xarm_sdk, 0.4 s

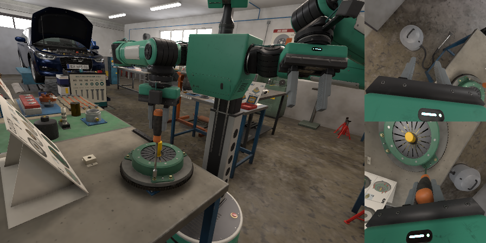R 590 113 247, 0 -1 -100, -47 88 -1, 29. L 502 456 384, 43 21 -88, 42 -91 0, 45. Base. Camera 948 489 445, -74 -59 -33, -64 76 9
right.set_servo_cartesian([590.1, 112.6, 247.4, -179.7, -0.1, -151.8])
right.set_gripper_position(225)
left.set_servo_cartesian([502.4, 455.8, 384.0, -179.7, -28.7, 25.0])
left.set_gripper_position(348)
base.move(0.0, 0.0, 0.0)

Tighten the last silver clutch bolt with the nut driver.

right.set_servo_cartesian([591.0, 112.3, 241.5, -179.2, -0.3, -143.3])
right.set_gripper_position(3)
left.set_servo_cartesian([502.4, 455.9, 384.0, -179.7, -28.7, 25.0])
base.move(-0.1, -0.2, 0.0)
